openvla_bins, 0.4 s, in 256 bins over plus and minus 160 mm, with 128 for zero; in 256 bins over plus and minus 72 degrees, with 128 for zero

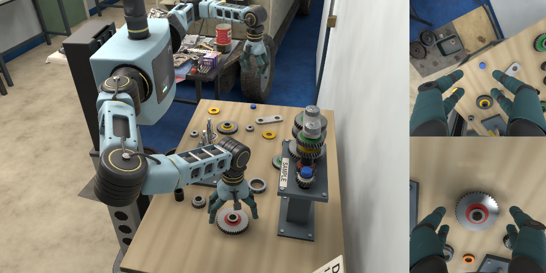R 79 218 1011, 4 80 60, -99 9 -5, 108, tips 19 -62 131, 19 62 131, -19 62 131, -19 -62 131. L 201 -271 1452, 5 80 60, 72 39 -58, 48, tips 19 32 131, 19 -32 131, -19 -32 131, -19 32 131. Base. Camera 828, -5 -80 -60

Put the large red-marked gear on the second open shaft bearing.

130 141 139 128 128 128 224 128 132 128 128 124 128 128 124 128 128 131 128 128 128 128 128 128 128 112 128 128 128 128 128 128 128 128 128 128 128 128 128 128 128
